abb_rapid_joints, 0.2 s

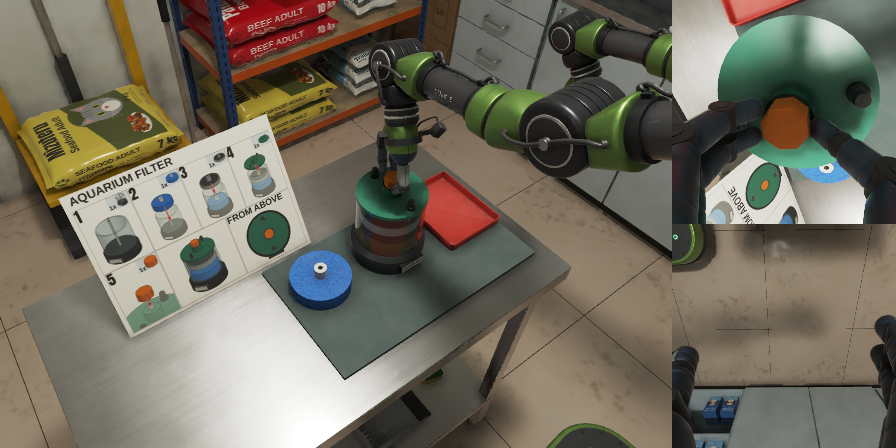R joints 9 41 35 -6 -116 -9, 606 -312 138, 0 0 -100, 100 0 0, 126, tips 0 -75 146, 12 74 147, -12 74 147. L joints -5 51 32 -12 -111 -24, 705 173 219, 15 -8 -98, -87 46 -17, 34, tips 0 27 145, 12 -23 146, -12 -24 146. Torso joints 845. Base. Camera 165 778 966, 51 -44 -74, -65 -76 0
T_ROB_R: MoveAbsJ [8.7,41.1,35.5,-6.2,-115.9,-9.4], vmax, fine, tool0;
T_ROB_R: g_MoveTo 126.1;
T_ROB_R: Set_thumb [0.0,-74.8,145.6];
T_ROB_R: Set_index [11.5,73.6,146.7];
T_ROB_R: Set_middle [-11.5,73.6,146.7];
T_ROB_L: MoveAbsJ [-5.4,51.0,32.2,-11.6,-110.8,-23.8], vmax, fine, tool0;
T_ROB_L: g_MoveTo 33.8;
T_ROB_L: Set_thumb [0.0,27.4,145.1];
T_ROB_L: Set_index [11.5,-23.5,146.3];
T_ROB_L: Set_middle [-11.5,-23.7,146.1];
Set_torso [845.0];
Set_base [0.0,0.0,0.0];

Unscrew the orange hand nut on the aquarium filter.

T_ROB_R: MoveAbsJ [8.7,41.0,35.8,-6.2,-116.1,-9.4], vmax, fine, tool0;
T_ROB_L: MoveAbsJ [-6.7,47.2,39.6,-24.3,-104.6,-55.6], vmax, fine, tool0;
T_ROB_L: g_MoveTo 42.5;
T_ROB_L: Set_thumb [0.0,31.4,145.1];
T_ROB_L: Set_index [11.5,-28.9,146.3];
T_ROB_L: Set_middle [-11.5,-28.9,146.0];
